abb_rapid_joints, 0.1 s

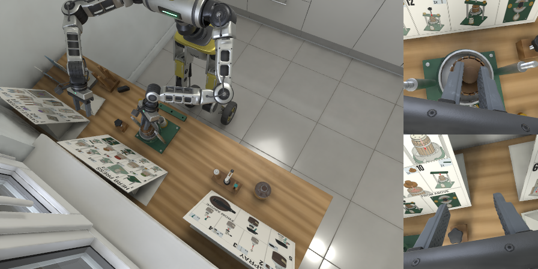R joints 94 41 -99 84 -114 59 52, 630 -221 232, 57 0 -82, 0 -100 0, 62. L joints 54 26 -62 99 -143 75 38, 540 47 155, 53 -23 -82, -40 -92 0, 21. Torso joints 410. Base. Camera 699 616 1128, -24 -29 -93, -51 85 -13
T_ROB_R: MoveAbsJ [93.6,40.9,-99.2,84.2,-113.5,59.1,51.7], vmax, fine, tool0;
T_ROB_R: g_MoveTo 61.6;
T_ROB_L: MoveAbsJ [53.9,25.6,-62.1,98.7,-142.6,75.3,38.3], vmax, fine, tool0;
T_ROB_L: g_MoveTo 20.6;
Set_torso [409.6];
Set_base [0.0,0.0,0.0];

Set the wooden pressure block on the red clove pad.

T_ROB_L: MoveAbsJ [53.3,25.5,-62.5,98.2,-143.2,74.4,38.3], vmax, fine, tool0;
T_ROB_L: g_MoveTo 15.7;
